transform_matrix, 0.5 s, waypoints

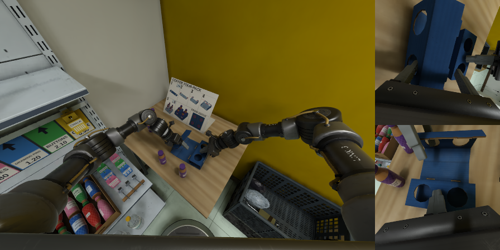R 536 -80 68, 13 61 -78, 98 -21 1, 0. L 560 50 79, 0 -52 -85, -44 -77 47, 89. Base. Head 1 47. Camera 128 1 731, 69 1 -73, 2 -100 0
right matrix: 0.157 0.979 0.132 0.536 0.765 -0.205 0.610 -0.080 0.625 0.005 -0.781 0.068; gripper: 0.000
left matrix: 0.898 -0.439 0.001 0.560 -0.374 -0.766 -0.522 0.050 0.230 0.469 -0.853 0.079; gripper: 0.089
base: 0.000 0.000 0.000
head: 0.018 0.817

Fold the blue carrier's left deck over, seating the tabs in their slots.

right matrix: 0.162 0.979 0.127 0.535 0.770 -0.205 0.604 -0.080 0.617 0.000 -0.787 0.061
left matrix: 0.916 -0.395 -0.068 0.551 -0.341 -0.681 -0.648 0.030 0.209 0.617 -0.758 0.070; gripper: 0.080
